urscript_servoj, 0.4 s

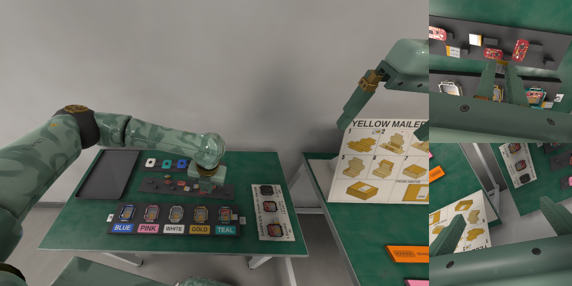R joints 129 48 -95 111 -107 124 -159, 410 -212 400, 0 0 -100, 0 100 0, 110. L joints 81 28 -102 104 101 -94 -71, 405 105 52, -5 5 -100, 2 -100 -5, 16. Torso joints 329. Base. Camera 147 18 584, 66 15 -74, 22 -98 0
servoj([2.2444, 0.8371, -1.6545, 1.9327, -1.8670, 2.1657, -2.7775]) # right
rq_move(0) # right
servoj([1.4165, 0.4874, -1.7786, 1.8202, 1.7663, -1.6353, -1.2381]) # left
rq_move(219) # left
set_torso([0.329])
set_base([0.000, 0.000, 0.0000])

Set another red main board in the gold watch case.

servoj([1.4756, 0.4607, -1.8285, 1.8807, 1.8083, -1.6390, -0.7385]) # left
rq_move(225) # left
set_base([0.000, 0.000, 0.0002])
